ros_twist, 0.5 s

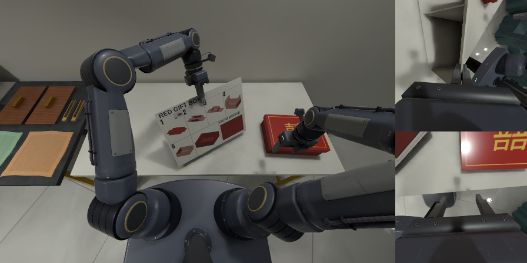R 291 -359 193, 0 0 -100, 0 -100 0, 70. L 489 -20 277, -43 -24 -87, -76 -43 49, 3. Base. Head 0 60. Camera 40 -1 778, 50 0 -87, 0 -100 0

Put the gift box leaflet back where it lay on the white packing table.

right_twist: {linear: {x: 0.000, y: 0.000, z: 0.000}, angular: {x: 0.00, y: 0.00, z: 0.00}}
right_gripper: {position: 0.070}
left_twist: {linear: {x: -0.034, y: -0.030, z: -0.013}, angular: {x: 0.01, y: 0.00, z: -0.55}}
left_gripper: {position: 0.003}
cmd_vel: {linear: {x: 0.000, y: 0.000}, angular: {z: 0.000}}
head: {pan: 0.00, tilt: 0.00}
